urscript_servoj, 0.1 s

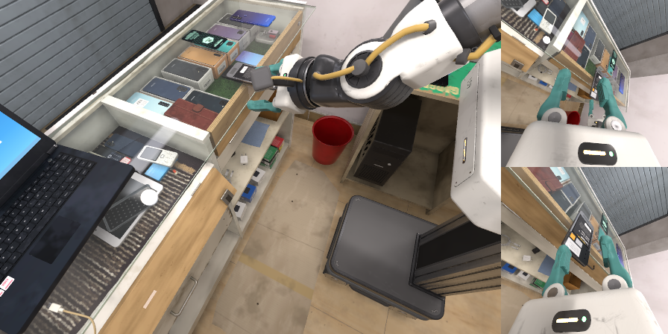R joints -34 47 -8 118 28 -61 -70, 554 -29 969, 98 2 -21, 20 -37 91, 44. L joints -43 10 -54 133 -50 -30 82, 518 188 1097, 85 -18 -49, 15 -82 56, 40. Torso joints 691. Camera 363 479 1368, 30 -45 -84, -89 -46 -7
servoj([-0.5869, 0.8140, -0.1438, 2.0598, 0.4964, -1.0684, -1.2215]) # right
rq_move(100) # right
servoj([-0.7561, 0.1755, -0.9341, 2.3200, -0.8673, -0.5288, 1.4247]) # left
rq_move(113) # left
set_torso([0.691])

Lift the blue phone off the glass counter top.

servoj([-0.6480, 0.9311, -0.1629, 2.0192, 0.5779, -1.2480, -1.2932]) # right
servoj([-0.6127, 0.3360, -0.8743, 2.2682, -0.9133, -0.8227, 1.5756]) # left
